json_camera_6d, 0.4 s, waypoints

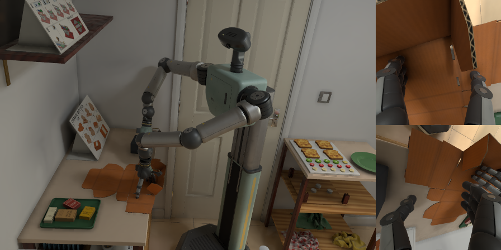R -268 151 1965, -13 99 7, 42 12 -90, 95, tips 0 -56 146, 23 56 147, 0 56 147, -23 56 147. L -236 341 1773, -8 89 45, -36 39 -85, 126, tips 0 77 144, 23 -75 146, 0 -75 146, -23 -75 147. Base. Camera 1972, 8 -89 -44
{"right": {"position": [-0.268, 0.151, 1.965], "rotation": [0.897, 0.090, 0.433, 0.421, 0.123, -0.899], "gripper": 0.095, "thumb": [0.000, -0.056, 0.146], "index": [0.023, 0.056, 0.147], "middle": [0.000, 0.056, 0.147], "ring": [-0.023, 0.056, 0.147]}, "left": {"position": [-0.236, 0.341, 1.773], "rotation": [0.928, 0.233, -0.292, -0.364, 0.391, -0.845], "gripper": 0.126, "thumb": [0.000, 0.077, 0.144], "index": [0.023, -0.075, 0.146], "middle": [0.000, -0.075, 0.146], "ring": [-0.023, -0.075, 0.147]}, "base": [0.000, 0.000, 0.000]}

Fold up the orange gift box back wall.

{"right": {"position": [-0.323, 0.137, 1.951], "rotation": [0.987, 0.105, 0.119, 0.151, -0.394, -0.907], "gripper": 0.100, "thumb": [0.000, -0.059, 0.145], "index": [0.023, 0.058, 0.147], "middle": [0.000, 0.058, 0.147], "ring": [-0.023, 0.058, 0.147]}, "left": {"position": [-0.236, 0.355, 1.778], "rotation": [0.929, 0.231, -0.289, -0.360, 0.390, -0.848], "gripper": 0.118, "thumb": [0.000, 0.066, 0.149], "index": [0.023, -0.066, 0.150], "middle": [0.000, -0.070, 0.149], "ring": [-0.023, -0.070, 0.148]}, "base": [0.000, 0.000, 0.000]}
